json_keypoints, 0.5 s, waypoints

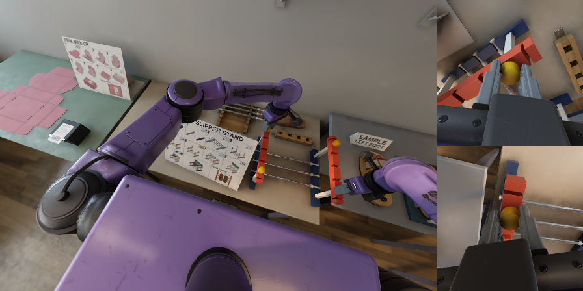R 341 -396 191, 0 0 -100, -39 92 0, 26. L 541 -89 192, 0 0 -100, 72 -70 0, 26. Base. Head 17 63. Camera 110 18 752, 43 13 -89, 30 -96 0
{"right": {"points": [340.7, -396.2, 311.5, 349.6, -416.8, 191.4, 331.6, -374.8, 191.5]}, "left": {"points": [541.0, -88.3, 311.8, 557.4, -104.8, 191.8, 524.5, -72.7, 191.7]}, "base": [0.0, 0.0, 0.000], "head": [0.300, 1.100]}

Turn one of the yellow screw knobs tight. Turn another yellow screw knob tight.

{"right": {"points": [340.1, -395.8, 311.2, 327.6, -408.2, 191.1, 353.5, -382.3, 191.3]}, "left": {"points": [540.7, -88.3, 311.5, 533.1, -105.4, 191.6, 547.4, -71.5, 191.5]}, "base": [-0.1, 0.0, 0.000], "head": [0.297, 1.099]}
